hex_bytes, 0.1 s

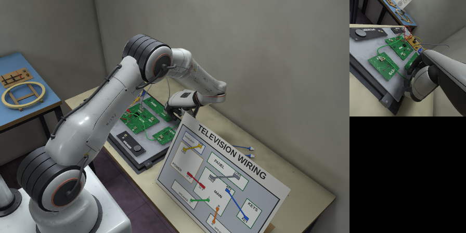R 21 925 986, -1 99 14, -79 -9 60, 7, tips 24 46 155, 25 87 157, 9 61 105, -14 57 94, -30 56 84. Base. Camera 967, 0 67 74, 100 0 0

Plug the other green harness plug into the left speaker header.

80380181A800800800F30800800800800800800800800800800800800800800800800800800
